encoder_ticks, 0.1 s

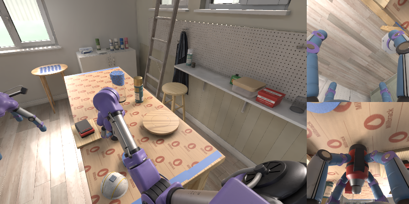R joints 32 -6 97 35 -136 21, 692 -264 997, 37 -16 -92, 86 43 27, 54, tips 0 -37 177, 36 0 178, 0 37 178, -40 -2 177. L joints 75 -12 40 62 -157 151, 767 122 1131, 0 4 -100, -28 -96 -4, 195, tips 0 110 179, 110 0 179, 0 -110 179, -110 0 179. Camera 90 -56 1551, 66 -52 -54, -62 -78 0
2409,1983,3152,2451,506,2290,54,0,-37,177,36,0,178,0,37,178,-40,-2,177,2902,1909,2507,2753,259,3764,195,0,110,179,110,0,179,0,-110,179,-110,0,179

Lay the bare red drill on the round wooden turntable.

2414,1980,3157,2455,494,2294,39,0,-13,166,0,0,158,1,1,158,-10,3,163,2901,1909,2511,2757,254,3767,195,0,110,179,110,0,179,0,-110,179,-110,0,179
